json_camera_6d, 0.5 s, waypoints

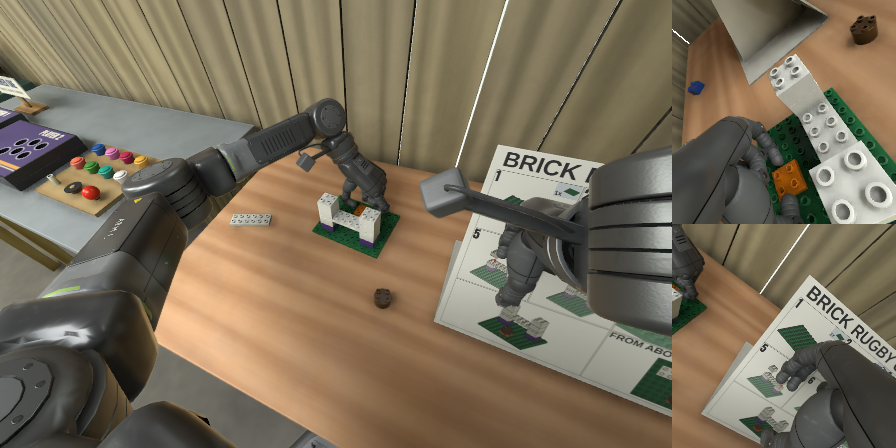R 197 57 324, 8 65 76, 47 -70 54, 49, tips 15 15 124, 23 79 125, 6 79 125, -10 41 66, -22 39 60. L 65 -30 659, 2 65 76, -88 -35 32, 19, tips 17 -22 106, 18 -69 107, 6 -44 67, -10 -42 60, -22 -40 54. Base. Camera 500, -8 -64 -76
{"right": {"position": [0.197, 0.057, 0.324], "rotation": [-0.881, -0.313, 0.354, 0.466, -0.697, 0.545], "gripper": 0.049, "thumb": [0.015, 0.015, 0.124], "index": [0.023, 0.079, 0.125], "middle": [0.006, 0.079, 0.125], "ring": [-0.010, 0.041, 0.066], "little": [-0.022, 0.039, 0.060]}, "left": {"position": [0.065, -0.030, 0.659], "rotation": [-0.470, 0.679, -0.564, -0.882, -0.346, 0.319], "gripper": 0.019, "thumb": [0.017, -0.022, 0.106], "index": [0.018, -0.069, 0.107], "middle": [0.006, -0.044, 0.067], "ring": [-0.010, -0.042, 0.060], "little": [-0.022, -0.040, 0.054]}, "base": [0.000, 0.000, 0.000]}

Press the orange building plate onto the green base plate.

{"right": {"position": [0.198, 0.057, 0.324], "rotation": [-0.881, -0.313, 0.354, 0.466, -0.697, 0.545], "gripper": 0.049, "thumb": [0.015, 0.016, 0.124], "index": [0.023, 0.079, 0.125], "middle": [0.006, 0.078, 0.125], "ring": [-0.010, 0.041, 0.066], "little": [-0.021, 0.039, 0.059]}, "left": {"position": [0.064, -0.035, 0.652], "rotation": [-0.468, 0.699, -0.540, -0.880, -0.318, 0.352], "gripper": 0.018, "thumb": [0.017, -0.024, 0.106], "index": [0.017, -0.069, 0.107], "middle": [0.006, -0.043, 0.074], "ring": [-0.010, -0.041, 0.063], "little": [-0.021, -0.038, 0.057]}, "base": [0.000, 0.000, 0.000]}
